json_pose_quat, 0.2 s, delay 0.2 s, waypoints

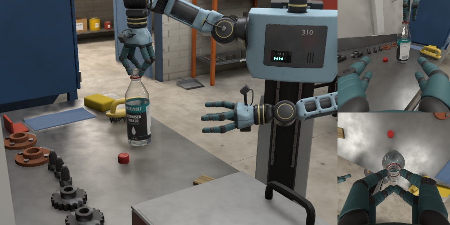R 366 -469 1132, 1 1 -100, -25 -97 -1, 22, tips 18 -19 130, 19 20 131, -19 5 126, -19 -6 126. L 423 -240 1018, 7 -99 -11, -100 -7 1, 98, tips 19 57 131, 19 -57 131, -19 -57 131, -19 57 131. Camera 1670 -53 1497, -91 -22 -35, -24 97 0
{"right": {"position": [0.366, -0.469, 1.132], "rotation": [0.007, -0.992, 0.128, -0.003], "gripper": 0.022, "thumb": [0.018, -0.019, 0.130], "index": [0.019, 0.020, 0.131], "middle": [-0.019, 0.005, 0.126], "ring": [-0.019, -0.006, 0.126]}, "left": {"position": [0.423, -0.240, 1.018], "rotation": [0.457, 0.546, -0.506, 0.487], "gripper": 0.098, "thumb": [0.019, 0.057, 0.131], "index": [0.019, -0.057, 0.131], "middle": [-0.019, -0.057, 0.131], "ring": [-0.019, 0.057, 0.131]}}

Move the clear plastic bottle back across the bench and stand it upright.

{"right": {"position": [0.340, -0.570, 1.133], "rotation": [0.002, -0.991, 0.132, -0.004], "gripper": 0.007, "thumb": [0.018, 0.001, 0.122], "index": [0.019, -0.013, 0.113], "middle": [-0.019, -0.010, 0.116], "ring": [-0.019, 0.009, 0.117]}, "left": {"position": [0.422, -0.236, 1.018], "rotation": [0.458, 0.546, -0.505, 0.487], "thumb": [0.019, 0.058, 0.131], "middle": [-0.019, -0.058, 0.131], "ring": [-0.019, 0.058, 0.131]}}
